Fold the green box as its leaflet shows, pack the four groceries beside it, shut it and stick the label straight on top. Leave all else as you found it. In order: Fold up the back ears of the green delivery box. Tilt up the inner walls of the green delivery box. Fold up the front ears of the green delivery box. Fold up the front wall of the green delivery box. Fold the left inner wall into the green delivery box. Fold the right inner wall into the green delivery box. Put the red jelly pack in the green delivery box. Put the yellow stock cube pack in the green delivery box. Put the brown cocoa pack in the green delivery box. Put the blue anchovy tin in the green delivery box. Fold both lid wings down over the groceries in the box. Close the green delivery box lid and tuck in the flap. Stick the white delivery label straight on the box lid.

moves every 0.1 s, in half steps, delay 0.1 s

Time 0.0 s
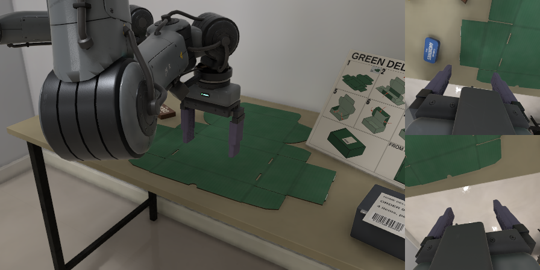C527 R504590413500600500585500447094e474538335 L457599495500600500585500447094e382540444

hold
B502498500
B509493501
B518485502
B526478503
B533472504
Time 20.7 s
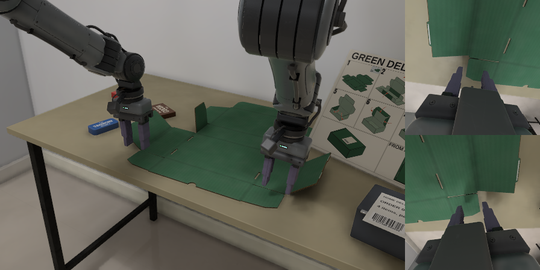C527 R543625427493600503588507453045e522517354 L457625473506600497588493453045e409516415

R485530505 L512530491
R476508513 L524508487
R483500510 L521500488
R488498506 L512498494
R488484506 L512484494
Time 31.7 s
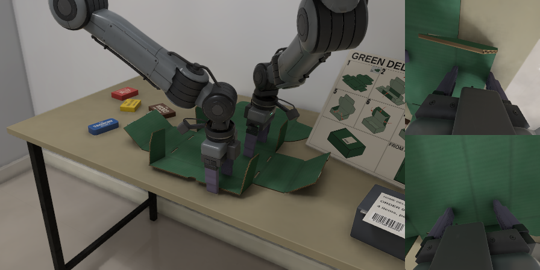C527 R539630485491600505548500588094e551528408 L512630441504600508451509413066e434529456

L511492525
L512478527
L515464532505498497500
L520454539507498496500
L526450549510498494500
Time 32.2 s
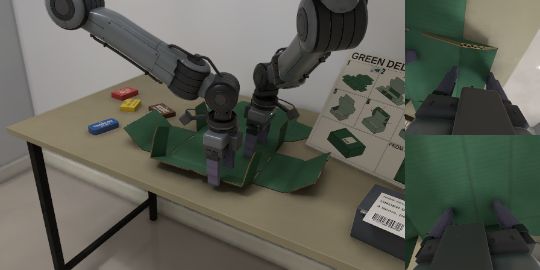C527 R539630485491600505548500588094e551528408 L513624442504600507451508413067e432529457

L532452559515498489500
L535464563520498486500
L530480558519500488500
L522496548514500491500
L512520529504500491500
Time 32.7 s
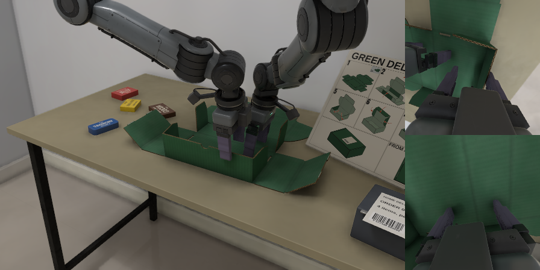C527 R539630485491600505548500588094e551528408 L520614456512597519453522415066e432528467

L503538513494500490500
L500548510482500496500
L500546508473502500500
L498548508469504501500
L497544505471502499500
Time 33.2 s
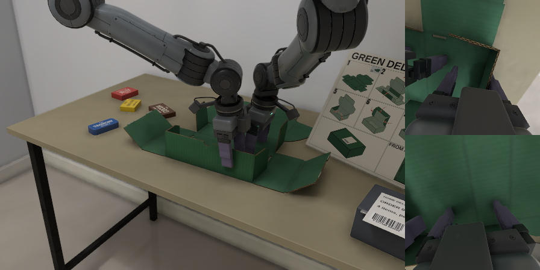C527 R539630485491600505548500588094e551528408 L521623457514599502453508412066e432529461

L495538503482502500500
L497534505492502500500
L497530505
L499524506498500500500
hold
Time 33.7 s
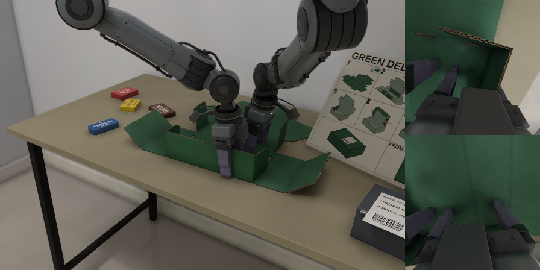C527 R539630485492600505548500588094e551528408 L521630456513599490452497412065e436529457

hold
R494504488
R500484492495498505492
R521464515494500499500
R551450547496502491500
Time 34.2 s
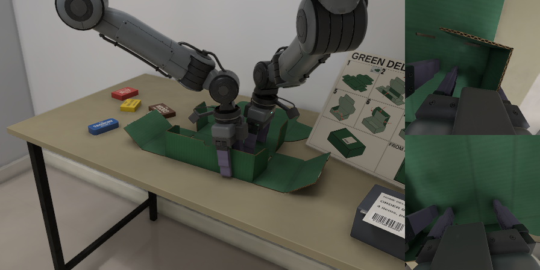C527 R539628484491600502547502588094e551528407 L521630456514599490452498412065e436529457

R560458549497502487500
R563474531497502487500
R561488504e515498499
R552496481
R528500469
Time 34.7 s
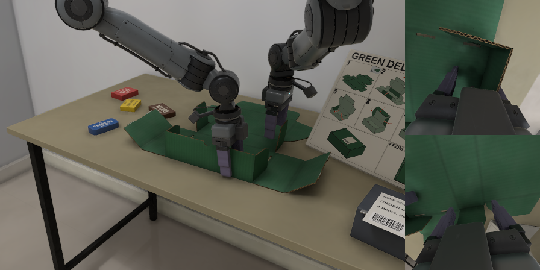C527 R555620491499600500549500587086e556526412 L521630456514599490452498412065e436529457

R507498477500500498500
R493494478
R487486476
R483478469
R477476458
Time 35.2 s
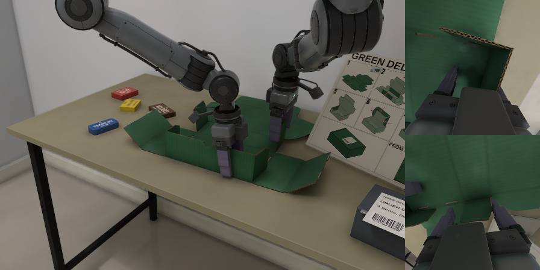C527 R555617485500600501549499587086e556528404 L521630456514599490452498412065e436529457

R473478450
R469482448
R468490443
R468498443
R468506443
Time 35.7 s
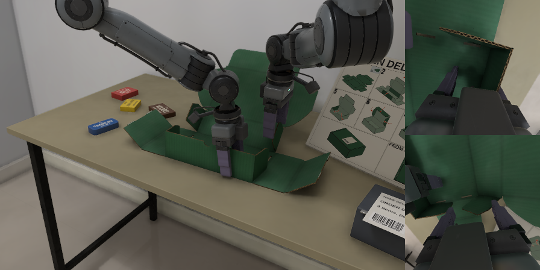C527 R548610474501600503549497587086e554528389 L521630456514599490452498412065e436529457

R470514444
R473522450
R478526462
R488526479
R498524491
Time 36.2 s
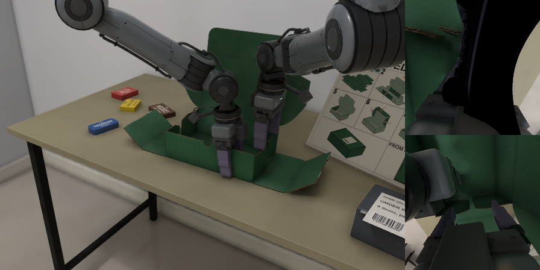C527 R541612462501600502549498587085e555527379 L521630456514599490452498412065e436529457

R500522498
hold
R502520499
hold
L497520503
L495504497
L490486489
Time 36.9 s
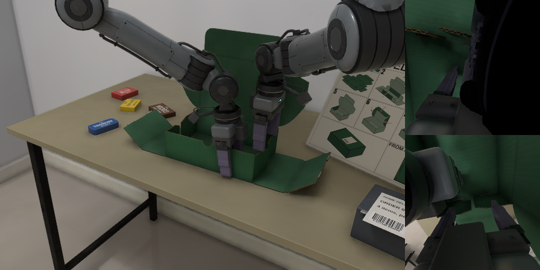C527 R541612462501600502549498587085e556527379 L521630456514599490452498412065e436529457

L479464493
L470448503
L461438509
L454428512498500500529
L448432521500492502500
